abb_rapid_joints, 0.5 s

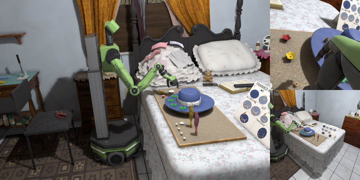R joints 25 17 113 -100 39, 567 -278 125, 15 10 -98, 79 -61 6, 44, tips 15 6 124, 15 87 125, 7 43 74, -10 40 66. Torso joints 534. Base. Camera 139 -2205 872, 5 93 -36, 99 -8 -7
MoveAbsJ [24.9,17.2,113.3,-100.2,38.8], vmax, fine, tool0;
g_MoveTo 44.3;
Set_thumb [15.3,5.9,123.9];
Set_index [15.1,87.2,125.2];
Set_middle [6.6,43.2,73.8];
Set_ring [-10.0,40.3,65.6];
Set_torso [534.0];
Set_base [0.0,0.0,0.0];

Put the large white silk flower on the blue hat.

MoveAbsJ [25.0,9.1,112.5,-97.6,17.8], vmax, fine, tool0;
g_MoveTo 44.1;
Set_thumb [15.2,6.3,123.9];
Set_index [15.1,86.8,125.1];
Set_middle [6.7,43.2,73.9];
Set_ring [-10.0,40.2,64.9];
